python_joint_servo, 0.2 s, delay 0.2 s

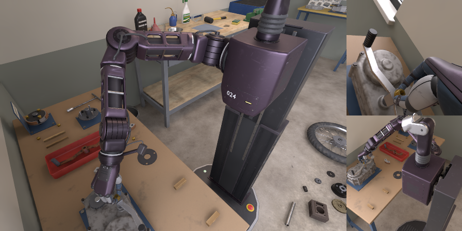R joints 104 33 -130 94 -108 26 -131, 570 -89 969, -3 4 -100, 89 46 -1, 2, tips 12 28 105, 14 49 105, 5 37 59, -8 34 53, -18 33 48. Torso joints 724. Base. Camera 614 199 1490, -52 -54 -66, -72 70 -1
arm.servo_j([1.813, 0.580, -2.267, 1.633, -1.886, 0.456, -2.278])
arm.gripper.move(0.002)
arm.move_thumb(0.012, 0.028, 0.105)
arm.move_index(0.014, 0.049, 0.105)
arm.move_middle(0.005, 0.037, 0.059)
arm.move_ring(-0.008, 0.034, 0.053)
arm.move_little(-0.018, 0.033, 0.048)
torso.move(0.724)
base.move(0.000, 0.000, 0.000)

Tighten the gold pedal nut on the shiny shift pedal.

arm.servo_j([1.705, 0.500, -2.078, 1.708, -2.226, 1.095, -1.357])
arm.gripper.move(0.000)
arm.move_thumb(0.015, 0.044, 0.098)
arm.move_index(0.015, 0.037, 0.100)
arm.move_middle(0.005, 0.037, 0.055)
arm.move_ring(-0.008, 0.034, 0.051)
arm.move_little(-0.017, 0.033, 0.045)
